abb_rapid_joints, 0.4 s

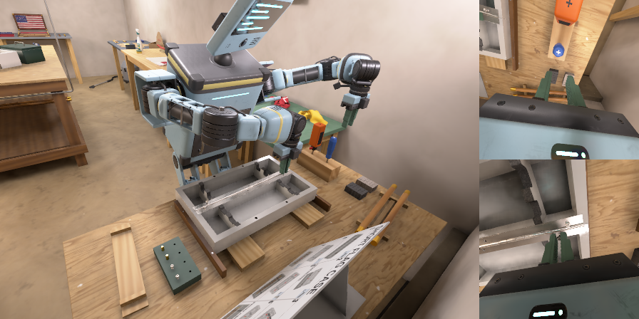R joints 113 -5 -99 91 -87 81 -85, 379 110 102, 1 0 -100, 0 100 0, 8. L joints 140 67 -103 106 105 -100 40, 437 377 273, 0 -1 -100, -1 100 -1, 28. Torso joints 457. Base. Camera 887 -519 643, -66 52 -54, 59 81 6
T_ROB_R: MoveAbsJ [113.4,-4.6,-99.0,91.0,-87.3,80.5,-84.8], vmax, fine, tool0;
T_ROB_R: g_MoveTo 7.9;
T_ROB_L: MoveAbsJ [139.7,67.2,-102.8,106.3,105.4,-100.1,39.8], vmax, fine, tool0;
T_ROB_L: g_MoveTo 28.2;
Set_torso [457.5];
Set_base [0.0,0.0,0.0];

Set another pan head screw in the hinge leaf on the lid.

T_ROB_R: MoveAbsJ [112.9,-4.7,-99.5,90.9,-87.8,80.1,-84.8], vmax, fine, tool0;
T_ROB_R: g_MoveTo 0.0;
Set_base [0.0,-0.1,0.0];
